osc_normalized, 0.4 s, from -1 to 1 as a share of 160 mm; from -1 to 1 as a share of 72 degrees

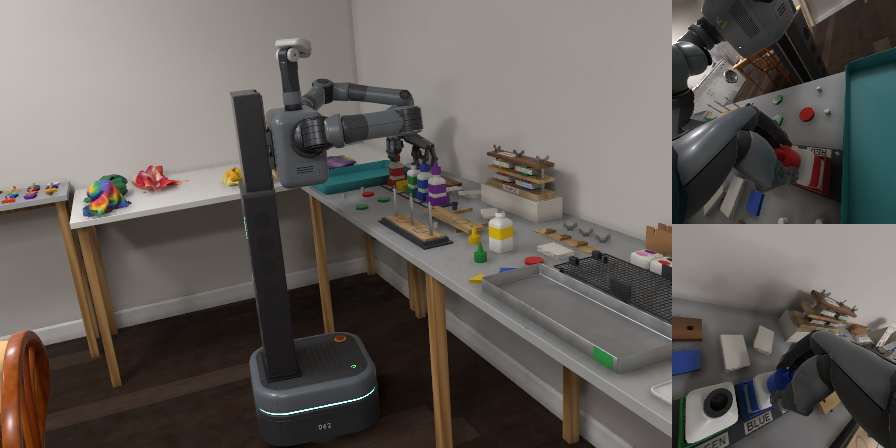R 530 58 131, 0 1 -100, 79 -61 0, 28, tips 16 23 124, 25 68 125, 6 67 124, -13 42 57. L 493 318 129, 1 -1 -100, 66 75 0, 28, tips 17 -23 123, 25 -66 125, 6 -68 124, -13 -41 60. Base. Camera -246 -2224 669, 17 94 -29, 97 -21 -10

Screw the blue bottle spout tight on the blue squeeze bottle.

[-0.004, -0.002, 0.000, -0.001, 0.002, 0.389, 0.30, -0.013, -0.085, 0.014, 0.007, 0.057, 0.008, 0.000, 0.048, 0.009, -0.001, 0.001, 0.006, 0.004, 0.003, 0.008, 0.002, 0.001, -0.202, 0.42, -0.007, 0.106, 0.022, 0.006, -0.072, 0.017, 0.000, -0.045, 0.013, 0.000, 0.000, 0.010, 0.000, 0.000, 0.000]
